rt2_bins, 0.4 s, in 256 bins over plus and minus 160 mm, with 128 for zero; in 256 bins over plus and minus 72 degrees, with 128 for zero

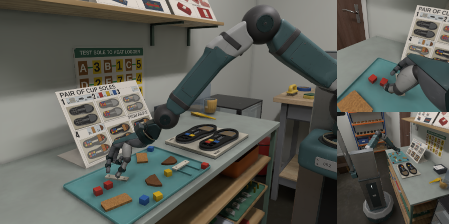R 475 -533 53, 51 0 -86, 1 -100 0, 17, tips 15 24 124, 15 70 125, 6 43 74. Base. Camera 889 52 422, -73 -64 -25, -66 75 0

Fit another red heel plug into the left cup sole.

0 128 128 127 129 128 128 209 128 128 128 128 128 128 128 128 128 128 128 128
